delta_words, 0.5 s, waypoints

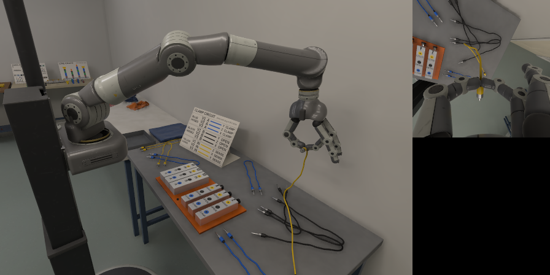R 351 355 718, 13 99 -6, 79 -14 -60, 0, tips 0 -13 158, 30 95 176, 0 8 161, -30 97 176. Base. Camera 1619, 1 41 91, 100 -3 0

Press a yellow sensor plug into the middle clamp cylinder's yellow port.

R up 125 tipnear 1 cw 2 tipright 6t500516490i500500500m500475482r500500500 B500500500
